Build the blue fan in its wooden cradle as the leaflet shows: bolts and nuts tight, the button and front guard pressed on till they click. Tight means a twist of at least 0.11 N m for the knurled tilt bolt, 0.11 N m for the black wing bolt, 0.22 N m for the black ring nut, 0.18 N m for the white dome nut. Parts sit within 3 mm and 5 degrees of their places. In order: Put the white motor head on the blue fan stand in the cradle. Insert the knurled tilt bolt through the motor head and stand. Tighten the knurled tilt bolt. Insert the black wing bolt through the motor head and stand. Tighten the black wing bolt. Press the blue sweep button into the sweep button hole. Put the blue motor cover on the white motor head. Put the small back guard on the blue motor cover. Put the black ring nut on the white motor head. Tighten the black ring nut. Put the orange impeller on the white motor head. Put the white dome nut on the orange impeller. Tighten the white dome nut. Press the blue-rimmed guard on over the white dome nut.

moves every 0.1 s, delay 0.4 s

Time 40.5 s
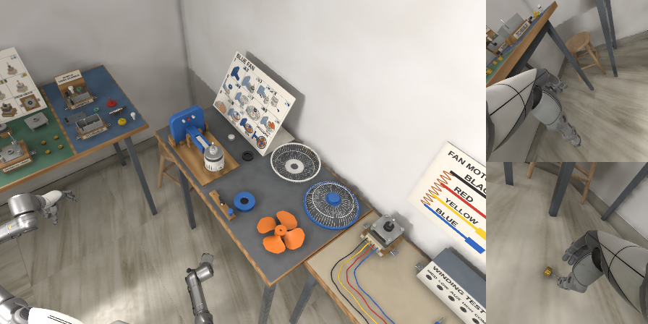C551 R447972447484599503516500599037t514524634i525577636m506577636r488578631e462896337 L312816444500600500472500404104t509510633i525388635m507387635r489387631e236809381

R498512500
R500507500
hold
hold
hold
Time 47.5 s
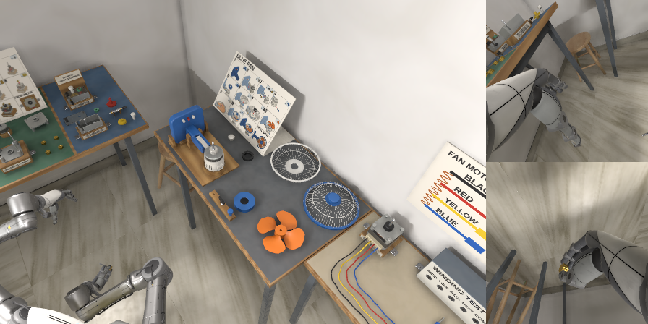C551 R345891409528517594471595491012t516536634i524568636m506563635r488561631e416842385 L312814444500600500472500404104t509510633i525388635m507387635r489387631e237807382

R500475499t498522492e500478500 L500475499e501479501
R500472500t498520493i497482493e501476501 L501472499e501477502
R500473500t498519494i497484494m501500500e500477501 L501473499e501478501
R501478499t498518494e500480500 L501478499e500481501
R501479499t497517494e500480500 L500479499e500481500
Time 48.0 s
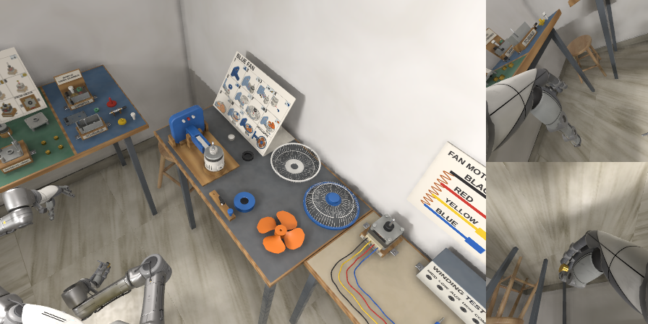C551 R345881409528517594471595491012t516536634i526567636m506563635r488561631e417832386 L312804444500600500472500404104t509510633i525388635m507387635r489387631e237798382

R500480500t497517494i498485494m500501500r501498499e500480500 L500479499e500481500
R500480500t497516495i498485495e500481500 L501480499e500482500
R500479499t497515495e500481500 L501480499e500482501
R500479499t497515495r500499500e500480500 L501479499e500481500
R500480499t497516495e500481500 L500479499e500481500
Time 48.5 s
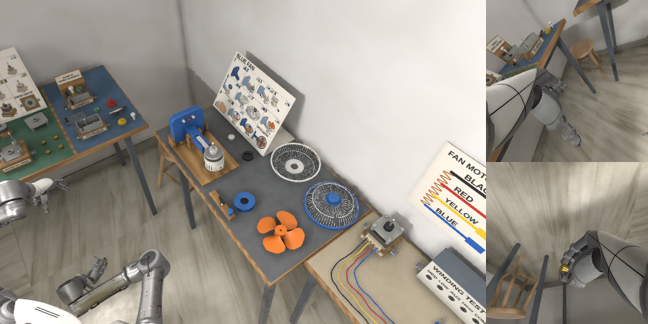C551 R345869409528517594471595491012t516536634i525567636m507563635r489561631e417821386 L312792444500600500472500404104t509510633i525388635m507387635r489387631e237786382

R500480499t497515495i497485494m500501501e500481500 L500479499e500482500
R501479499t497515495r500498499e501481500 L501479499e500482501
R501479500t497515495e501480500 L501479498e500481501
R500479500t497515495e500479500 L501479499e500481500
R500479499t497515495e500480500 L500479499e500481500
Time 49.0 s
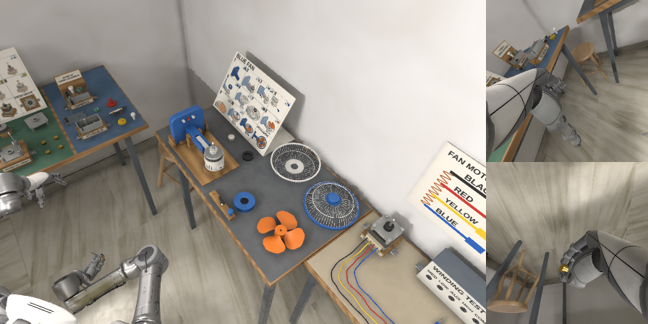C551 R345859409528517594471595491013t516536634i525567636m506564635r489561631e417811386 L312782444500600500472500404104t509510633i525388635m507387635r489387631e237776382

R500479499t497515495r500499500e500480500 L500478499e500481500
R501478499t497516495e501480500 L501478499e500481500
R500480499t497516495e500480500 L501479499e500481500
R500480499t497516495e500481500 L501480499e500482500
R500481500t497516495e500482500 L500481499e500483500
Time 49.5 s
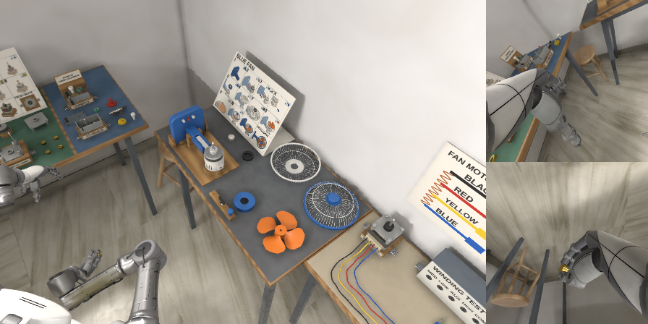C551 R345849409528517594471595491013t516536634i524567635m506563635r489561631e417801386 L312772444500600500472500404104t509510633i525388635m507387635r489387631e237766382

R501482500t497516495e501482500 L501481499e500484500
R501481499t497515495e501481500 L501480498e500483500
R501479499t497515495e500480500 L501479498e500482500
R500478499t497515495e500480500 L500478499e500481500
R500480499t497515495e500481499 L500480499e500482500
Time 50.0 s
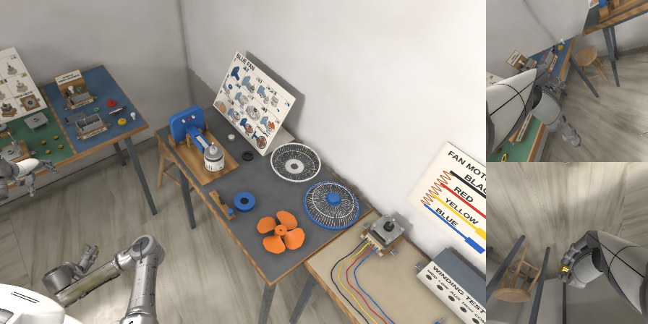C551 R345839409528517594471595491013t516536634i524567635m506563635r489561631e417791386 L312762444500600500472500404104t509510633i525388635m507387635r489387631e237756382

R500479499t496515495e500480499 L501479499e500480500
R500477499t496515495e500477500 L501477499e500478500
R501475499t496515495e500477500 L501475499e501478501
R501476499t496515495e501477500 L501475498e500479501
R501475499t496515495e500477500 L501474498e500478501
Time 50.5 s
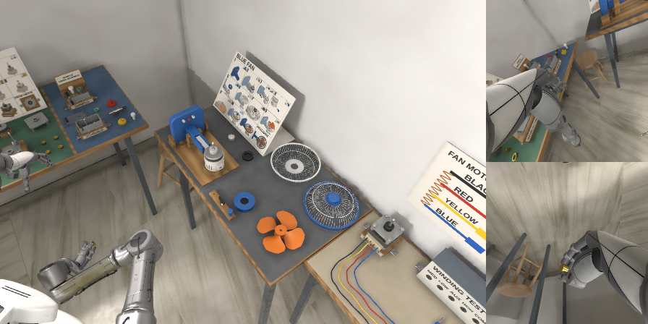C551 R345829409528517594471595491013t516536634i524567635m506563635r489561631e417781386 L312752444500600500472500404104t509510633i525388635m507387635r489387631e237746382

R500476499t496515495e500477500 L501476499e500478500
R500476499t496515495e500477500 L500476499e500478500
R500476499t496515495e500477500 L500476499e500478500
R500476499t496515495e500477500 L501476498e500479500
R501476499t496515495e500477500 L501476499e500478501
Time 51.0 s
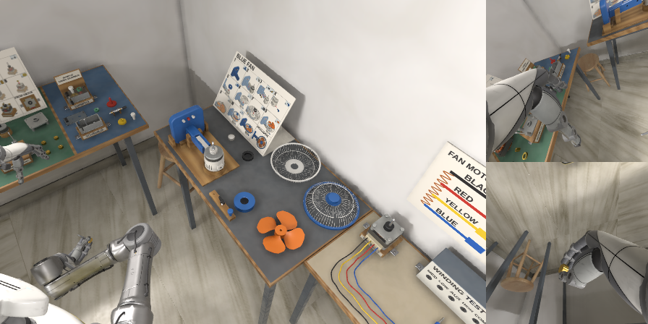C551 R345816409528517594471595491013t516536634i524567635m506563635r489561631e417769386 L312740444500600500472500404104t509510633i525388635m507387635r489387631e237734382

R501477499t496515495e500477500 L501476499e500478500
R501477499t496515495i499485495e500478500 L501476499e500479500
R500478499t496515495e500479500 L501478498e500480500
R500479499t496515495e500479500 L501479498e500481500
R500481499t496515495i497486495e500480499 L501481499e499482500
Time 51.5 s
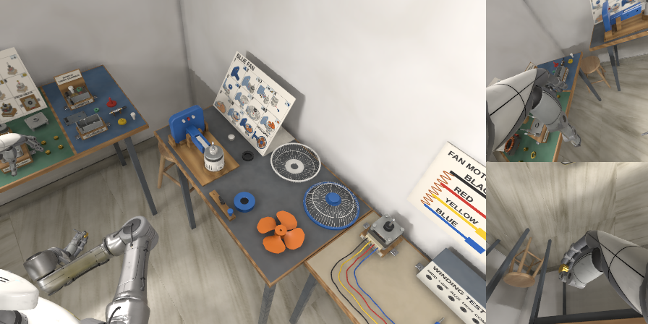C551 R345805409528517594471595491013t516536634i524567635m506563635r489561631e417757386 L312728444500600500472500404104t509510633i525388635m507387635r489387631e237722382

R501484499t496514495e500482499 L501484499e499483499
R501488499t496514495e500487499 L500487499e499488499
R501491499t496514495e500492500 L500491498e500493500
Rt496516495i498485495e500496500 Le501497500
Rt496517494m500500499 L501497499
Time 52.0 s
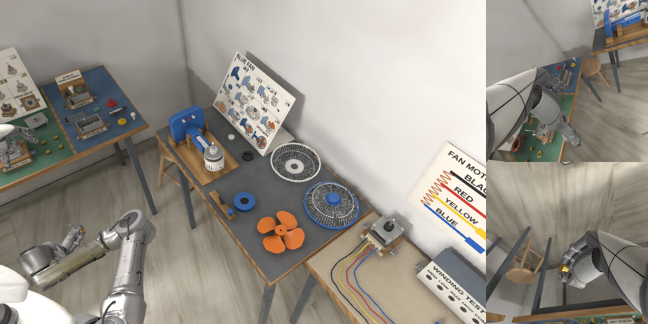C551 R345795409528517594471595491013t516536634i525567636m506564636r489561631e417746385 L312718444500600500472500404104t509510633i525388635m507387635r489387631e237711382

R500498499t496518494i498484494m500499500r499498499
Rt496518494
Rt496519494i498483494
Rt496519494
R501497499t496518494i498484494 L501497498
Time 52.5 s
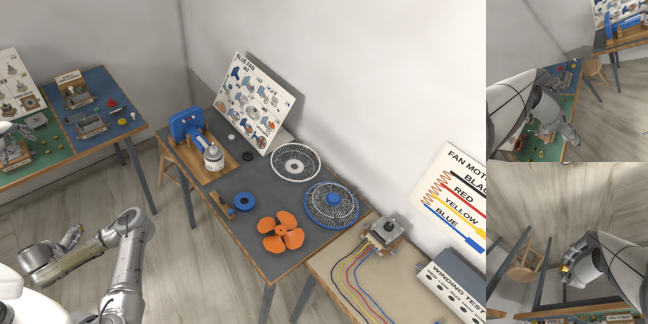C551 R345793409528517594471595491013t516536634i525567636m506563635r489561631e417744385 L312716444500600500472500404104t509510633i525388635m507387635r489387631e236709381

R501494499t496516495i497486495m501500500r500499500e501495500 L501494498e500497501
R501489499t496514495i497487495m501501500e500490500 L501489498e500491500
R500484499t495513496i497488496e500485500 L501483499e500486500
R500480499t496512496i498488496m500501500e500481500 L501479498e501482501
R501475499t496513496i498487496e500477500 L500475499e501479501
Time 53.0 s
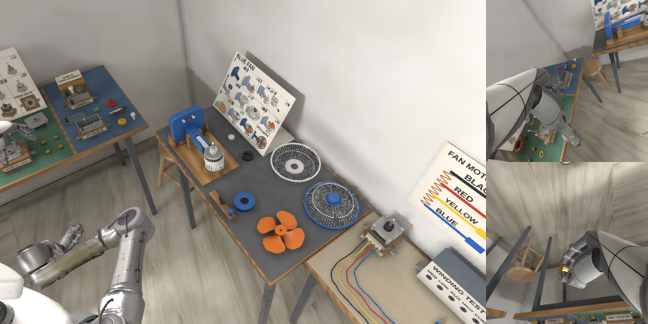C551 R345792409528517594471595491013t516536634i526566636m506563636r488561631e417743385 L312715444500600500472500404104t509510633i525388635m507387635r489387631e237708382

R501471499t496514496e501474501 L500471499e501476502
R501472499t496514495e500475501 L501472498e501477502
R500475499t496514496e500477500 L501475498e501479501
R500476499t496514496e500477500 L501475499e501478501
R500476499t496513496e500477500 L501475499e500478501
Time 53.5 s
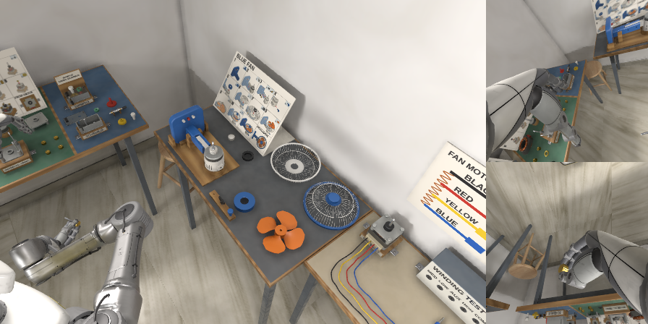C551 R345781409528517594471595491013t516535634i525567636m507564636r488561631e417733386 L311704444500600500472500404104t509510633i525388635m507387635r489387631e237698382

R501476499t496513496e500477500 L501475498e500478501
R501476498t496513496i499488496e500477500 L501476498e500478500
R501476498t496513496e500477500 L501476498e500478500
R500475499t496512496e500476500 L501475499e500478501
R500476499t496511496e500476500 L501475499e500478501
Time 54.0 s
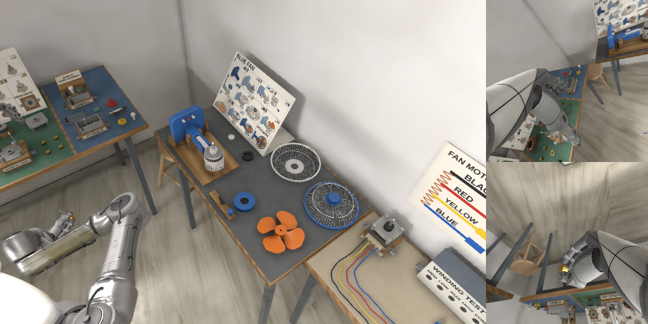C551 R345769409528517594471595491013t516535634i525567636m507564636r488561631e417721386 L312692444500600500472500404104t509510633i525388635m507387635r489387631e237686382

R501476499t496511497e500476500 L501476498e500478500
R501477499t496512497e500477500 L501477498e500479500
R501475499t496513496e500477500 L501475498e500479501
R500475499t496514496e500477500 L501475499e501478501
R501477499t496513496e500477500 L501477498e500478500
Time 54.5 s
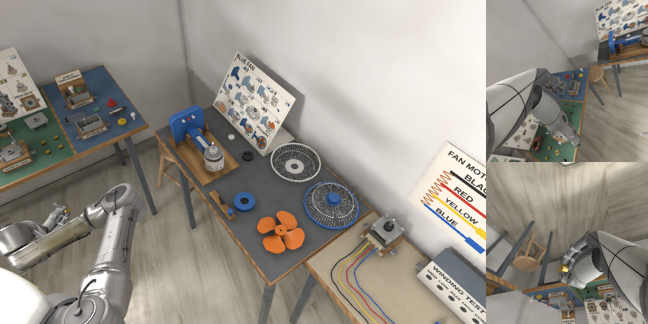C551 R345757409528517594471595491013t516535634i526566636m507564636r488561631e417709386 L312680444500600500472500404104t509510633i525388635m507387635r489387631e237674382

R501477498t496512496e500477500 L501477498e500479500
R501476498t496511496i498489496e500477500 L501475498e500479501
R500476499t496511497i498490497e500477500 L501475499e501478501
R500478499t497511496e500478500 L501478498e500479500
R501482499t497514496i497488496e500480499 L501482498e499481499
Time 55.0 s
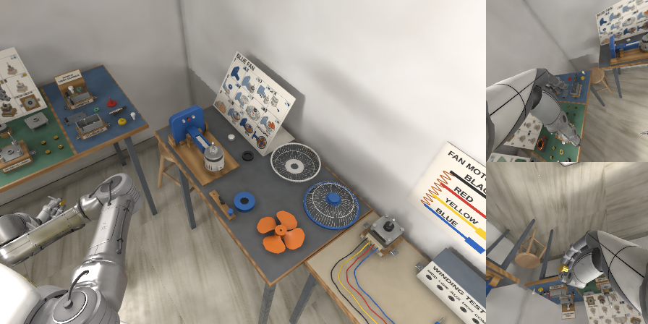C551 R345745409528517594471595491013t516535634i526566636m507564636r488561631e417697386 L312668444500600500472500404104t509510633i525388635m507387635r489387631e237662382

R501488498t497514496e500486499 L501487498e499487499
R501493498t497515496m500499500r501498499
Rt497515495i498487495
Rt497515495 L500498499
Rt497513496i498488496r499500500
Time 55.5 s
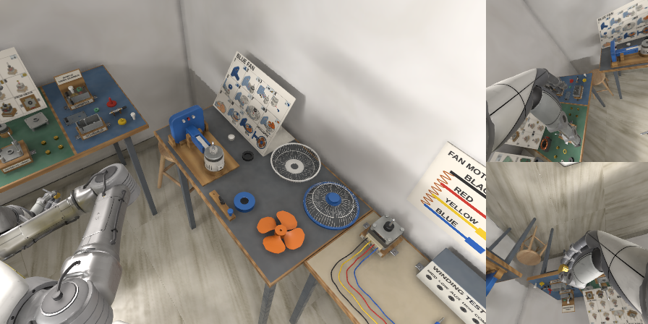C551 R345735409528517594471595491013t516535634i525566636m507564636r488561631e417686385 L312658444500600500472500404104t509510633i525388635m507387635r489387631e237651381

Rt496512496r500501500
Rt496512497
Rt496512497i499488496 B502501498
Rt497512497m500500499r500499500 B508504491
Rt497511497i499489497m500501500 B516509482
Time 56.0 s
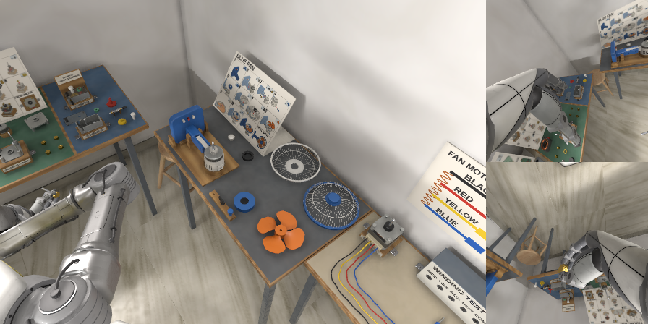C551 R345735409528517594471595491013t516535634i525567636m507564636r489560631e417686385 L312658444500600500472500404104t509510633i525388635m507387635r489387631e237651381

R501500502t497510497i498491497r499499500 B524514472
Rt497509497 B532518463
Rt498508497i498492497 B540521455
Rt498508498 B546524449
Rt498510497i499491497 B550527443
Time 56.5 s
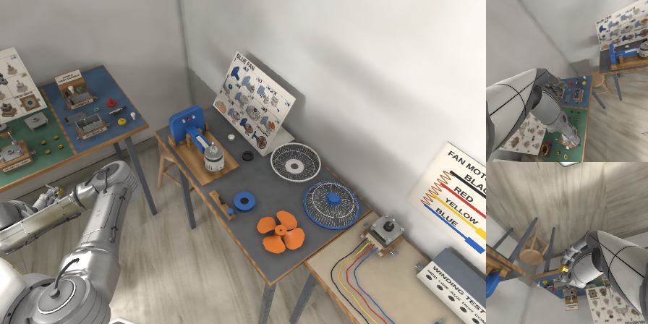C551 R349734415533517593470595493014t516535635i525566636m507564636r489561631e420686389 L317657452500600500467500406104t509510633i525388635m507387635r489387631e240651394

Rt498515495i499488496m500498499r500499499 B555529438
Rt499516495 B558530434
Rt498515495i498488496 B560530432
Rt498515496 B560531431
Rt498515496 B560530433
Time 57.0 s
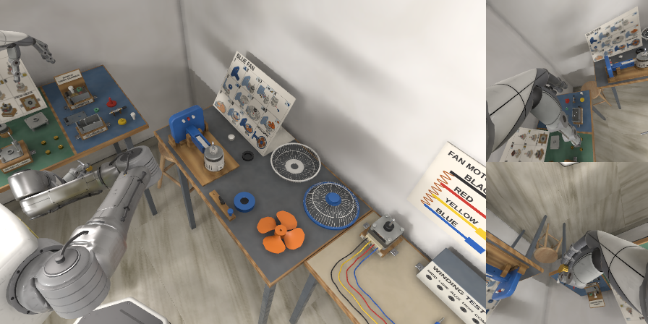C551 R369735444550517585470595498014t516535634i525566636m507564636r488560631e434686404 L345658485500600500450500413104t509510633i525388635m507387635r489387631e258651443

Rt498515496 B558529435
Rt498514495 B555528439
Rt498512496i498489496m500500501r500501501 B549526444
Rt498510497i498490497 B544523450
Rt498510497 B538520457
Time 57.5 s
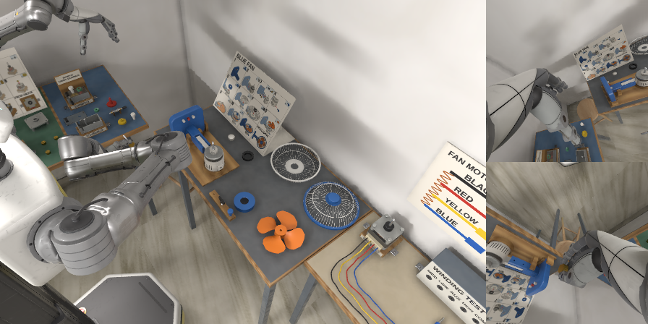C551 R402735473569517571470595506013t516536634i526566636m507563635r488560630e455686419 L388658519500600500431500428104t509510633i525388635m507387635r489387631e293651498

Rt498510497r500499500 B530517465
Rt498509497i498491497m500501499 B522513474
Rt498508498 B514508483
Rt498507498i499492498m500501500 B507504493
Rt498511497i499489497m500499500
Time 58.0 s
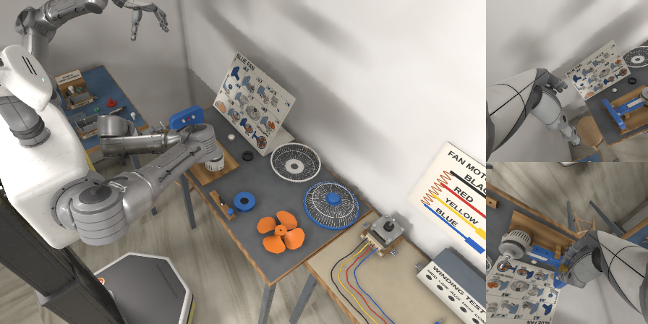C551 R429735488580518558471595511013t516535634i525567636m507564636r488560631e472686426 L424658536500600500419500441104t509510633i525388635m507387635r489387631e326651532

Rt498515495i498488496r500499500
Rt498515496i498488496
Rt498513496
Rt498512497i499489497
Rt498511497
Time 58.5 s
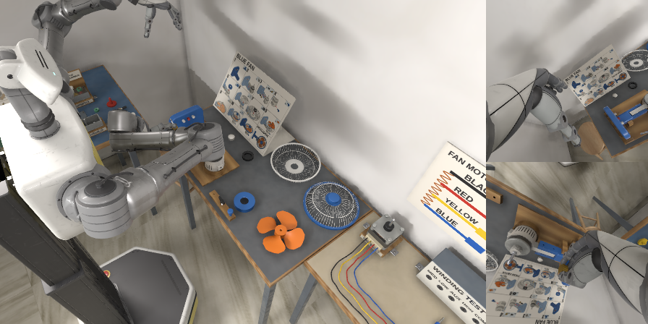C551 R433734490581517556472595512013t516535634i525566636m506564635r488559631e475686427 L429657538500600500418500443104t509510633i525388635m507387635r489387631e332651537

Rt498510497i498490497
Rt498508497i498491497m501500500
Rt498507498i498492497
Rt498506498i499493497m500501500
R504503500501500501500t499509498i499492497m499500500
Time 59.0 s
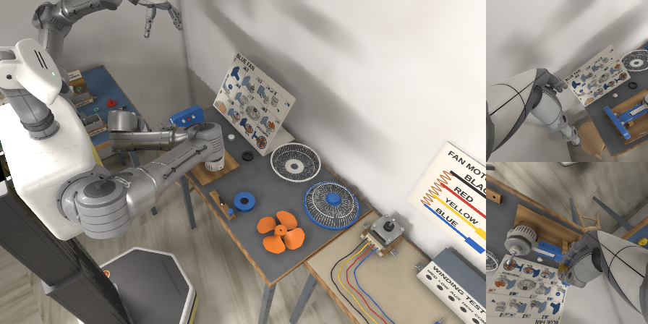C551 R434735490581517556472595511013t516535634i526566636m506564635r488559631e475686427 L430658539500600500418500443104t509510633i525388635m507387635r489387631e332651537

R509509502502500502500t499512497i499491497
R515514504504500504500t499515496i498489497m500499500r500499500
R519518505505500507500t499515495m500496498
R519517505505500507500t499513496
R514513503504500504500t499511497i498489497m500497499
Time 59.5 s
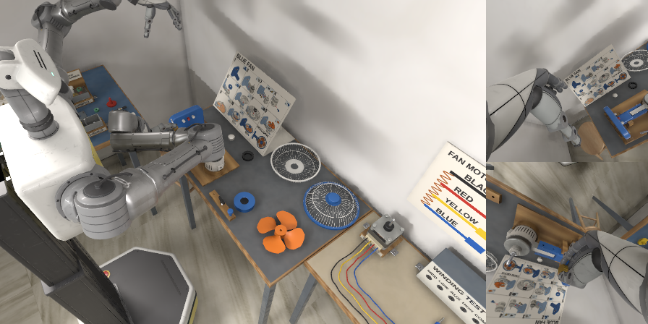C551 R435736491581518556471595513014t516535634i526566636m506564635r488559631e476687426 L429658538500600500418500443104t509510633i525388635m507387635r489387631e332651537

R507506501502499502500t499509498i498490497m500499500
Rt499509498
R500499499t499507498i499492497m500501500
Rt499506498i499493497
Rt499512497i499490497m500499500
